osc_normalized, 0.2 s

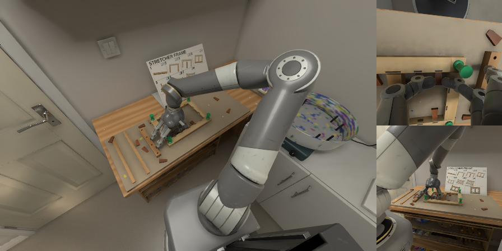R 482 46 37, -3 12 -99, -28 95 12, 12, tips 0 -20 159, 30 108 169, 0 15 161, -30 108 169. Camera 11 130 691, 59 -22 -78, -35 -94 0

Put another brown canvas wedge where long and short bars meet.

[0.000, -0.005, 0.006, 0.000, 0.000, 0.000, 1.00, 0.000, -0.011, 0.006, 0.000, 0.000, 0.000, 0.000, 0.017, 0.004, 0.000, 0.000, 0.000]
